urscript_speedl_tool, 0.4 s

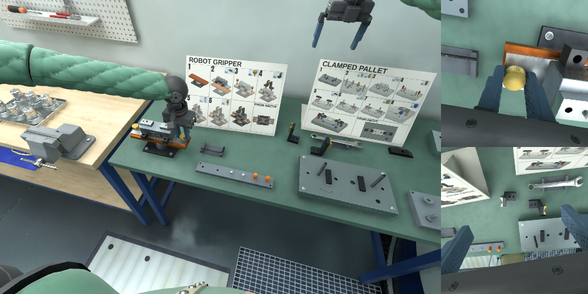R 367 297 684, 0 100 0, 99 0 -15, 110. L -148 592 556, 0 100 -1, -95 0 33, 26. Base. Head 8 49. Camera 1544, 0 77 64, 100 0 0

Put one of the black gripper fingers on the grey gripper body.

speedl(in_tool([0.000, 0.000, 0.000, 0.00, 0.00, 0.00]), a=5) # right
rq_move(0) # right
speedl(in_tool([0.001, 0.000, 0.000, 0.00, 0.00, 0.07]), a=5) # left
rq_move(160) # left
set_base([0.000, 0.000, 0.000])
set_head([0.00, 0.00])
